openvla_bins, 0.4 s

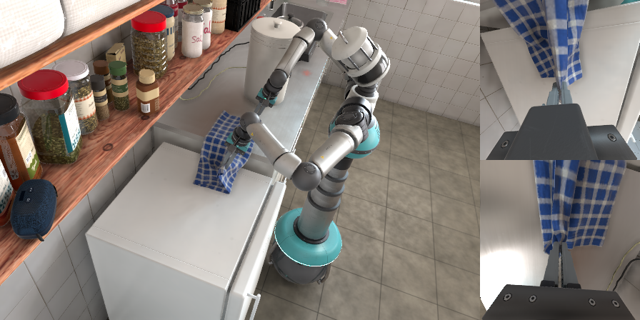R 69 -197 1642, -38 57 73, -86 -51 -4, 4. L -55 18 1382, -39 64 66, 86 50 2, 4. Camera 1926, 12 -73 -67

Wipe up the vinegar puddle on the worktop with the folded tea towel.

93 138 152 133 125 132 6 93 139 153 132 129 127 21
